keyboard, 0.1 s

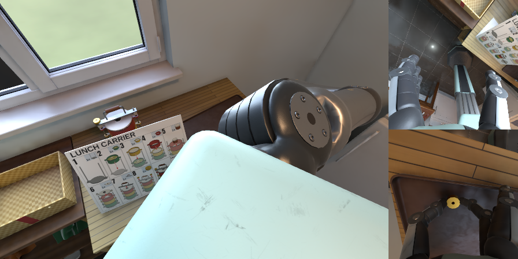R 334 791 535, 1 100 -1, -70 0 -72, 21, tips 0 -20 145, 23 91 139, 0 18 146, -23 89 140. L -436 282 -27, 0 100 0, 50 0 87, 126, tips 0 76 145, 23 -74 147, 0 -74 147, -23 -74 147. Base. Head -60 54. Camera 1598, 0 81 58, 100 0 0

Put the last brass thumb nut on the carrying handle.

R> a7 r13 w5 q2 x15 index 0 -1 1
